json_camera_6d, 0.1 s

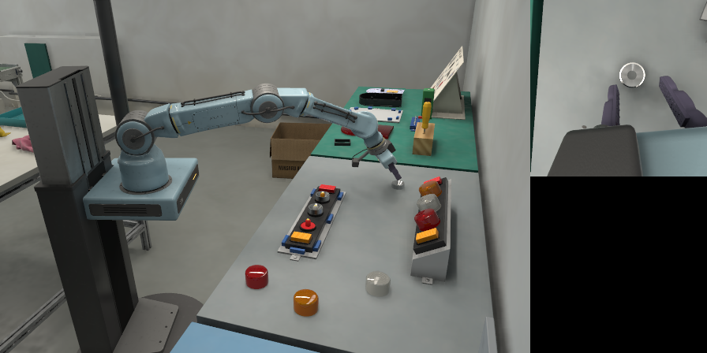R 426 -26 1568, 56 72 40, 10 42 -90, 52. Base. Camera 719, -4 -90 -42
{"arm": {"position": [0.426, -0.026, 1.568], "rotation": [0.821, -0.545, -0.167, 0.099, 0.425, -0.900], "gripper": 0.052}, "base": [0.000, 0.000, 0.000]}

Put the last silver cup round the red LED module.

{"arm": {"position": [0.438, -0.028, 1.571], "rotation": [0.800, -0.578, -0.161, 0.124, 0.421, -0.899], "gripper": 0.052}, "base": [0.000, 0.000, 0.000]}
